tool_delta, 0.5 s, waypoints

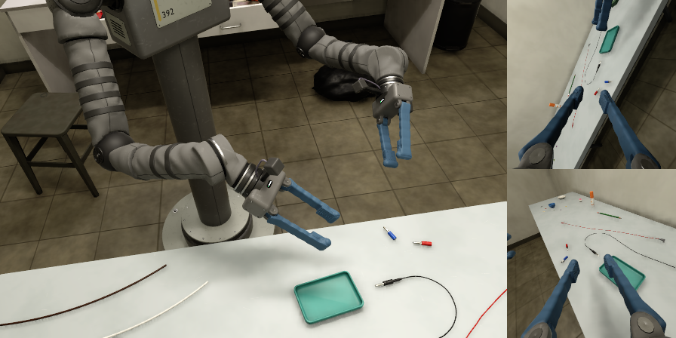R 90 624 439, 81 47 -35, -38 -2 -92, 52. L 270 616 616, -8 38 -92, -32 87 38, 34. Camera 740, -6 71 70, 100 8 0

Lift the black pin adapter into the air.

R499505624491483509484 L466488604513478531490
